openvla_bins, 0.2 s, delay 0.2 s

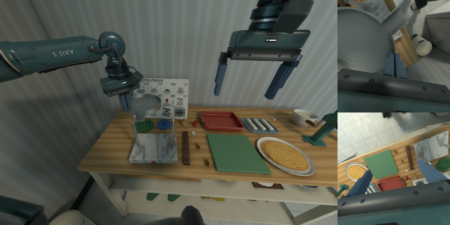R 182 -51 275, 0 82 57, -99 -9 14, 110. L -160 -17 431, -1 82 57, -72 39 -57, 2. Base. Head 10 34. Camera 1394, 0 -83 -56

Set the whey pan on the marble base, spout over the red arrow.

128 128 128 128 128 128 255 130 160 150 128 133 131 0 128 128 128 128 128
